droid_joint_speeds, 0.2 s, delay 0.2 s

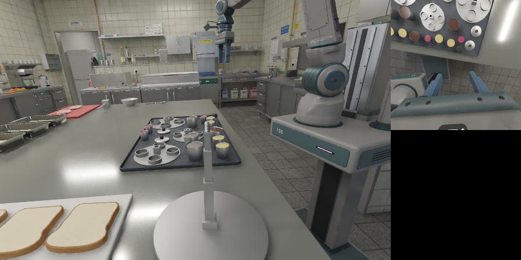R joints 20 9 -46 100 8 73 -67, 276 -372 1180, 3 0 -100, -1 -100 0, 65. Torso joints 545. Camera 728 522 1170, -29 -90 -33, -95 32 -5

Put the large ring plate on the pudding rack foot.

[0.20, 0.36, 0.20, 0.04, 0.68, -0.54, -0.16, 0.63, 0.000]
